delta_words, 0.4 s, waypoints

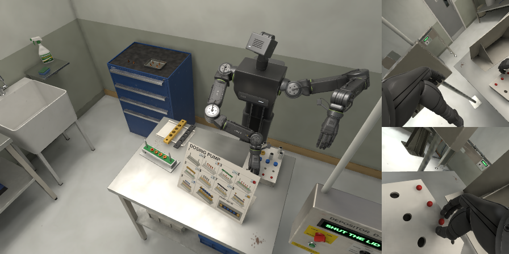R 310 1235 810, 0 100 1, -13 1 -99, 25, tips 12 20 104, 20 57 105, 6 58 105, -9 34 55, -18 33 50. L 557 894 753, 0 100 0, 50 0 87, 81, tips 13 10 103, 18 -89 104, 3 -90 105, -11 -90 102, -24 -88 86. Base. Camera 2197, -4 72 69, 100 5 0

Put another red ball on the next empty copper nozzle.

R down 1 close 10t500505500i500495500m500494500r500500500l500500500 L right 0 tipaway 0 B500500500
